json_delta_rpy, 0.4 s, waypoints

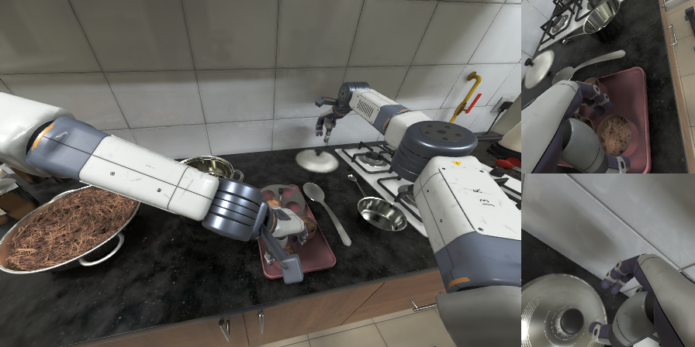R 786 -407 970, -1 0 -100, 100 -3 -1, 48, tips 15 16 124, 24 78 126, 6 79 125, -10 41 66, -21 39 59. L 338 -107 915, -1 0 -100, -45 90 0, 66, tips 15 -6 125, 24 -87 125, 7 -87 125, -10 -40 66, -22 -39 60. Base. Head -10 37. Camera 136 -15 1299, 79 -14 -60, -17 -98 0

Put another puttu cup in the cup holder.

{"right": {"position": {"x": 0.0, "y": 0.0, "z": -0.1}, "thumb": {"thumb_x": -0.1, "thumb_y": 0.1, "thumb_z": 0.0}, "index": {"index_x": -0.8, "index_y": 0.7, "index_z": 0.1}, "middle": {"middle_x": 0.7, "middle_y": -0.1, "middle_z": 0.0}, "ring": {"ring_x": 0.0, "ring_y": 0.1, "ring_z": 0.0}, "little": {"little_x": 0.6, "little_y": 0.1, "little_z": -0.6}}, "left": {"position": {"x": 0.0, "y": 0.1, "z": -8.5}, "thumb": {"thumb_x": 0.0, "thumb_y": -0.1, "thumb_z": 0.0}, "index": {"index_x": 0.0, "index_y": -0.9, "index_z": 0.0}, "middle": {"middle_x": 0.0, "middle_y": -0.8, "middle_z": 0.0}, "ring": {"ring_x": -0.1, "ring_y": -0.2, "ring_z": -0.2}, "little": {"little_x": 0.3, "little_y": 0.0, "little_z": 0.2}}}
